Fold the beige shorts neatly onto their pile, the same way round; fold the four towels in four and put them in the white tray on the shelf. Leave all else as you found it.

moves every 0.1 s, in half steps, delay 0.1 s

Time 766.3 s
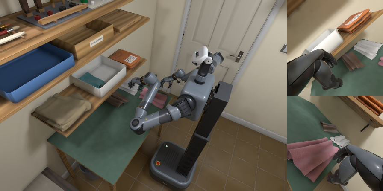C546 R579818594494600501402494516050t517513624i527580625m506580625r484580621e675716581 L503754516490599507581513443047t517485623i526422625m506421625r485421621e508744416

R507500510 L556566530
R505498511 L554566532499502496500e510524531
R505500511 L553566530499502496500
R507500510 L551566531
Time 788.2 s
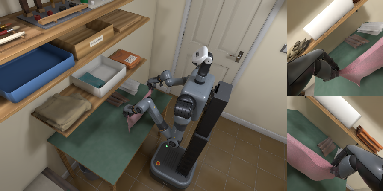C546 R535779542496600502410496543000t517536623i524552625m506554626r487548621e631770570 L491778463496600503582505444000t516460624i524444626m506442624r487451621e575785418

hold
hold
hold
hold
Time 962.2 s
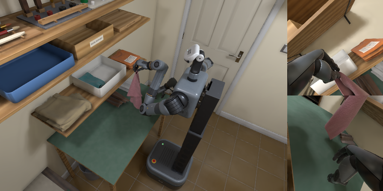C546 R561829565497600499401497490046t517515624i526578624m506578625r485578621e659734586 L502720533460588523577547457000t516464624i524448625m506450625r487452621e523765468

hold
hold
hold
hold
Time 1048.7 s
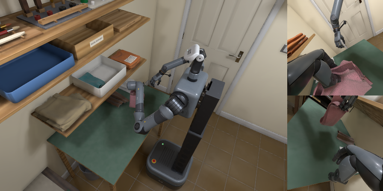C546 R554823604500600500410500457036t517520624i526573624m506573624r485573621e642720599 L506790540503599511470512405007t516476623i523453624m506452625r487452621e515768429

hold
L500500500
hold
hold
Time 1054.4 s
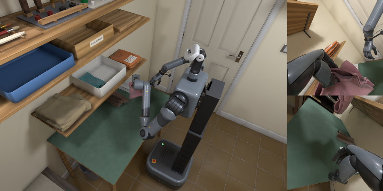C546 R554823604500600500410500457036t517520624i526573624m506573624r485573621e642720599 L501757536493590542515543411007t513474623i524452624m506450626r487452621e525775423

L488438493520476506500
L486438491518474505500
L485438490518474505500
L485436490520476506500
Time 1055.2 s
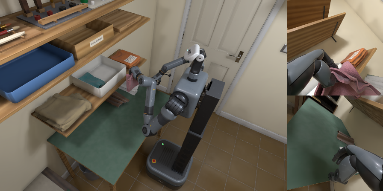C546 R554823604500600500410500457036t517520624i526573624m506573624r485573621e642720599 L494729533468575557538566435006t511473623i524452624m506449627r487452621e529778432

L475426499514484509500
L473426501512484510500
L473426501514484512500
L470430503515484510500
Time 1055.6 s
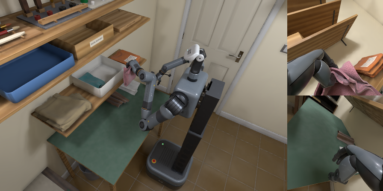C546 R554823604500600500410500457036t517520624i526573624m506573624r485573621e642720599 L488713533455567560539575446006t511473623i524452624m506449627r487451621e524775441

L470434506514486509500
L469444510512486510500e471474525
L464452512512484510500e466472507
L458460517511486509500e467472509
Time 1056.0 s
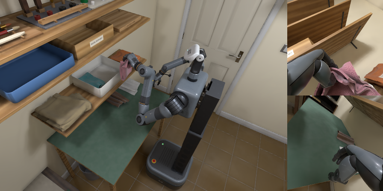C546 R554823604500600500410500457036t517520624i526573624m506573624r485573621e642720599 L481700535444557560539582458006t510473623i524453624m506448627r487451621e518769449

L451466524508492506500
L442470532504494504500
L438474539504494504500
L435484539504492504500
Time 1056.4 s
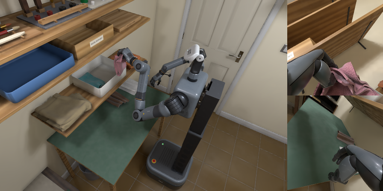C546 R554823604500600500410500457036t517520624i526573624m506573624r485573621e642720599 L469692541438553559538585464006t510473623i524453624m506448627r487451621e511763453

L434492540
L431500540500498500500
L434506537499498496500
L455520525493500490500
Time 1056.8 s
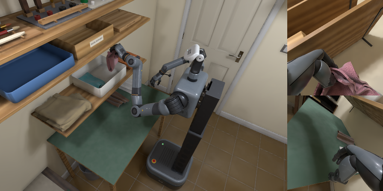C546 R554823604500600500410500457036t517520624i526573624m506573624r485573621e642720599 L454691549436552557539585465006t510473623i524453624m506448627r487451621e508757458

L483534511488500487500
L504548499484500482500e496498493
L514554492481500480500
L523552487480500478500
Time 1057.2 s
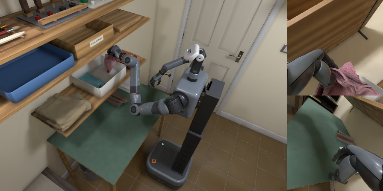C546 R554823604500600500410500457036t517520624i526573624m506573624r485573621e642720599 L451700551443564551548576457006t510473623i523453624m506449627r487451621e506754459

L529544484480500478500
L522524491486500485500
L510508496
L501500499
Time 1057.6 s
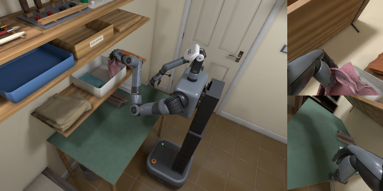C546 R554823604500600500410500457036t517520624i526573624m506573624r485573621e642720599 L456708549452576543557565449006t510474623i523454623m506449626r487452621e507755459

hold
hold
hold
hold
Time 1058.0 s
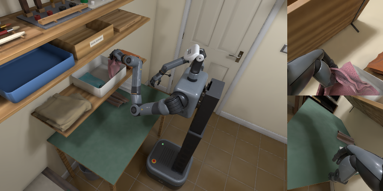C546 R554823604500600500410500457036t517520624i526573624m506573624r485573621e642720599 L456708549452576543557564449006t510474623i523454623m506449626r487452621e507755459

hold
hold
hold
hold
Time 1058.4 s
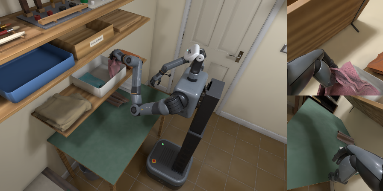C546 R554823604500600500410500457036t517520624i526573624m506573624r485573621e642720599 L456708549452576543557565449006t510474623i523454623m506449626r487452621e507755459

hold
hold
hold
hold
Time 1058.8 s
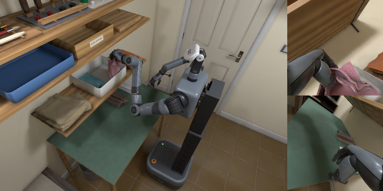C546 R554823604500600500410500457036t517520624i526573624m506573624r485573621e642720599 L456708549452576543557565449006t510474623i523454623m506449626r487452621e507755459

hold
hold
hold
hold
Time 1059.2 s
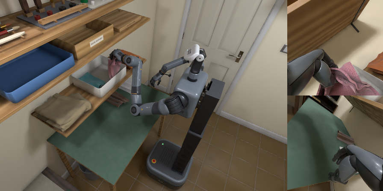C546 R554823604500600500410500457036t517520624i526573624m506573624r485573621e642720599 L456708549452576543557565449006t510474623i523454623m506449626r487452621e507755459

hold
hold
hold
hold
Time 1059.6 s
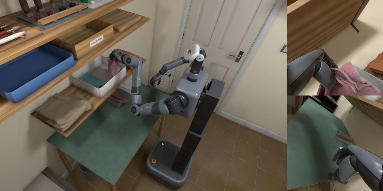C546 R554823604500600500410500457036t517520624i526573624m506573624r485573621e642720599 L456708549452576543557565449006t510474623i523454623m506449626r487452621e507755459

hold
hold
hold
hold
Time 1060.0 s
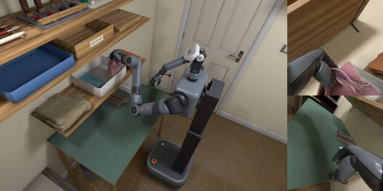C546 R554823604500600500410500457036t517520624i526573624m506573624r485573621e642720599 L456708549452576543557565449006t510474623i523454623m506449626r487452621e507755459

hold
hold
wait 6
L514508492495510494500
L526518487490520490500
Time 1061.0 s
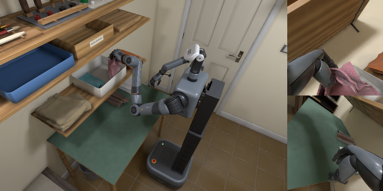C546 R554823604500600500410500457036t517520624i526573624m506573624r485573621e642720599 L456708549452576543557565449006t510474623i523454623m506449626r487452621e507755459

L517526489490518490500
L500528497490508490500
L488532508489502488500
L481532515489498491500
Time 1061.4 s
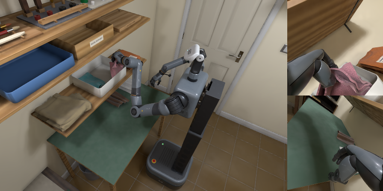C546 R554823604500600500410500457036t517520624i526573624m506573624r485573621e642720599 L459713547462582542556557439006t511474623i523454623m506449626r487452621e507756457

L477528516490494493500
L474522516495492494500
L471518516496492496500
L468518516496492496500
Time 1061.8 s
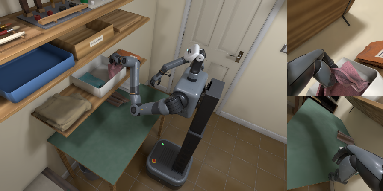C546 R554823604500600500410500457036t517520624i526573624m506573624r485573621e642720599 L455720550466587536561549438006t511474623i523454623m506450626r487452621e506754459

L467516520496492496500
L467516520497492497500
L468518519497492497500
L470520517496492496500
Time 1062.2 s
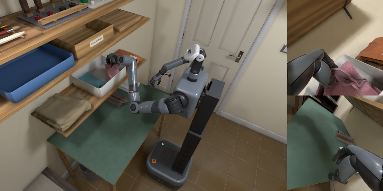C546 R554823604500600500410500457036t517520624i526573624m506573624r485573621e642720599 L448724554467589531566546440006t510474623i523454623m506450626r487452621e505751462

L473522517497492497500t510465487e489482502
L473522517497494497500e486480500
L470524515497494497500e487480501
L471524516497494497500e493482507
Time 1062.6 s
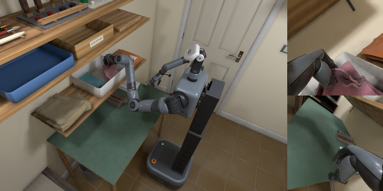C546 R554823604500600500410500457036t517520624i526573624m506573624r485573621e642720599 L441729558468591527570542443005t510474623i523455623m506450626r487452621e503747464

L473526515496494496500e497484511
L475524518497494497500
L475526518497494497500
L474526516499494496500
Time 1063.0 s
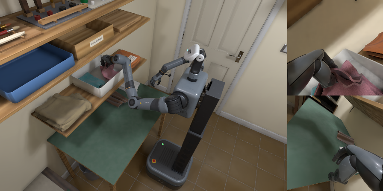C546 R554823604500600500410500457036t517520624i526573624m506573624r485573621e642720599 L435734561469592523574539445005t510474623i523455623m506450626r487452621e502744466

L474526513500494497500e494484508
L475526515499494499500e490478501
L474528513499494499500e493478510
L475528515499494499500e501482516
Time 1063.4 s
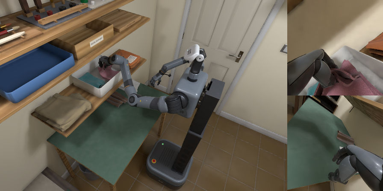C546 R554823604500600500410500457036t517520624i526573624m506573624r485573621e642720599 L430740564470593521577536448005t510474623i523455623m506450626r487452621e502740468

L477530516499492499500e501480516
L477526516499492499500e500476514
L474528513499492499500e504478519
L477526511499494499500
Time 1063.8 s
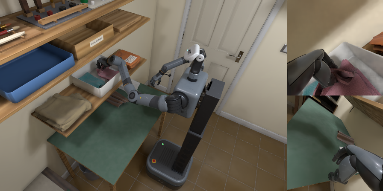C546 R554823604500600500410500457036t517520624i526573624m506573624r485573621e642720599 L424746567470594518580535451005t510474623i523455623m506450626r487452621e501735471

L487516507
hold
hold
L499500499
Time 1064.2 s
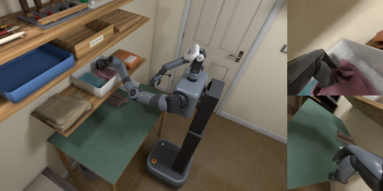C546 R554823604500600500410500457036t517520624i526573624m506573624r485573621e642720599 L421750569471594517582534453005t509474623i523455623m506450626r487452621e502733475

hold
hold
hold
hold
L496502501496498490500
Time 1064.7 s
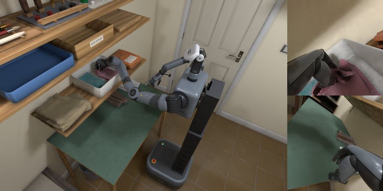C546 R554823604500600500410500457036t517520624i526573624m506573624r485573621e642720599 L421750569470594517582534453005t509474623i523455623m506450626r487452621e503733475

L490506504491498484500
L494504505492498488500
hold
hold
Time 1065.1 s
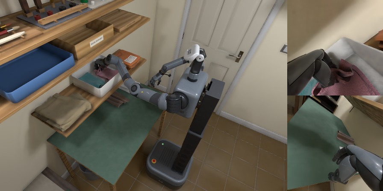C546 R554823604500600500410500457036t517520624i526573624m506573624r485573621e642720599 L420751570478597513584526453005t509474623i523455623m506450626r487452621e504726480

hold
L500500497
hold
Lt510465488
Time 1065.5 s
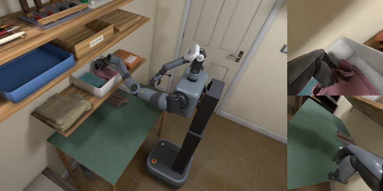C546 R554823604500600500410500457036t517520624i526573624m506573624r485573621e642720599 L420751569478597512584526453005t509474623i523455623m506450626r487452621e504726480

L499500501t509471491i499508495m500506495r500496501
Lt508488498i501490501m500489500r499486501
L496500501501502499500t507504501i502474503m500481500r498475502
L496500501t507510501i503472501m500481499r498481500
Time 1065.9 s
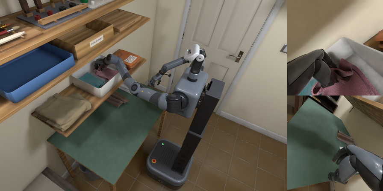C546 R554823604500600500410500457036t517520624i526573624m506573624r485573621e642720599 L420751570478597512584526453007t510473623i524452623m506447626r487447622e504726480

L496500501499500499500t506512501i502477499m500485498r499491499
L497500503t502508500i501489499m500490499r499494498
L497498503t501504500i500498500m500495500
L496498501
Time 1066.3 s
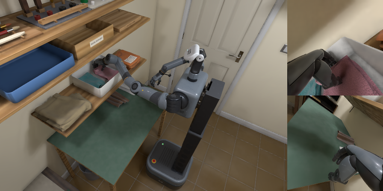C546 R554823604500600500410500457036t517520624i526573624m506573624r485573621e642720599 L419751570479597512584525452040t518482624i526423624m506426624r485429621e505724482

L496500501499500499500
L496500501m500501500
L497500503
L496500501501500499500t500499499
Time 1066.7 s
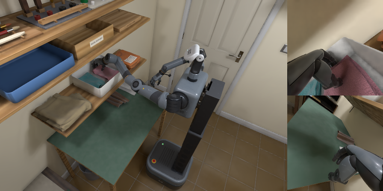C546 R554823604500600500410500457036t517520624i526573624m506573624r485573621e642720599 L418751570479597512585524452043t518484624i526425625m506424625r485425621e506721484

L494500503
L494500503499500499500t499498499
Lt499498500i500501500r500503500
L500498500t500494500i500503500m500502500r501506500
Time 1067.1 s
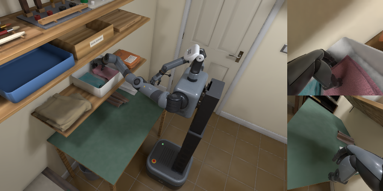C546 R554823604500600500410500457036t517520624i526573624m506573624r485573621e642720599 L417751571481597512585523452042t517483623i526425625m506425624r485425621e509717488

Lt500492500i500504500
Lm500502500
Lt500497500i500503500m500502500r500503500
Lt500499500m500503500r500503500
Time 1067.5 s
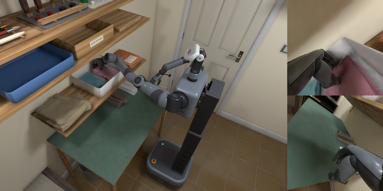C546 R554823604500600500410500457036t517520624i526573624m506573624r485573621e642720599 L417751571481597511585522452032t517476623i526428625m506427624r485430621e509716488

Li500502500r500503500
Lm500502500r500503500
Li500501500r500503500
Lm500501500
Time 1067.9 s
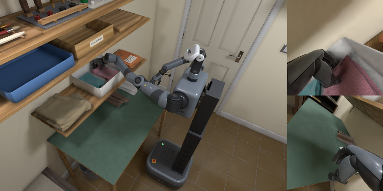C546 R554823604500600500410500457036t517520624i526573624m506573624r485573621e642720599 L417751571480597511585523452029t517476623i526431625m506430624r486435621e509716488

Lt500501500
hold
Lt500502500i500499500m500499500r500498500
L499498501501500501500t500506500i501494500m500494500r499491501
L497496500t500511501i501489500m500489500r499489501
L499496499501500501500t500511501i501489500m500489500r499489500
L500496500501500501500r499489500
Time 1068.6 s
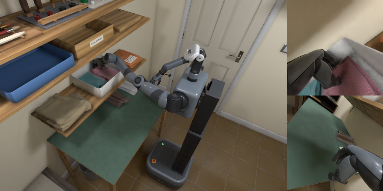C546 R554823604500600500410500457036t517520624i526573624m506573624r485573621e642720599 L417751571480597512585523452039t517481623i526426625m506425624r485429621e509717488

L499496501500500503500
L499496501501500504500
L500496500
hold
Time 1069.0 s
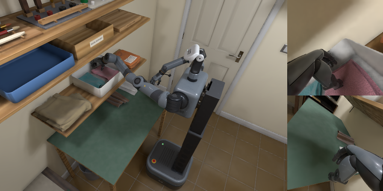C546 R554823604500600500410500457036t517520624i526573624m506573624r485573621e642720599 L417750571478597512584525452053t517488624i527419625m506418624r484418621e508718487

hold
hold
hold
hold
L500482500503500503500
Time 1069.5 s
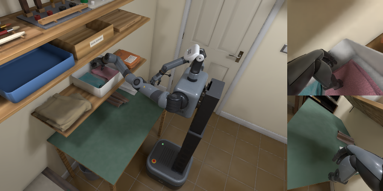C546 R554823604500600500410500457036t517520624i526573624m506573624r485573621e642720599 L417750571478597513584526452053t517488624i527419625m506418624r484418621e508719486

L500464500504500507500
L501460499505500509500
L503462497505500509500
L504462496504500507500
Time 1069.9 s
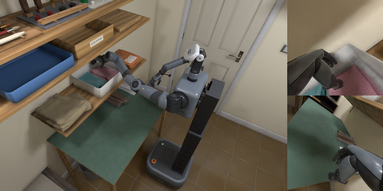C546 R554823604500600500410500457036t517520624i526573624m506573624r485573621e642720599 L417743571473595516583531453053t517488624i527419625m506418624r484418621e505721483

L507464493
L513464491503500503500
L519464485503500503500
L522468480501500504500
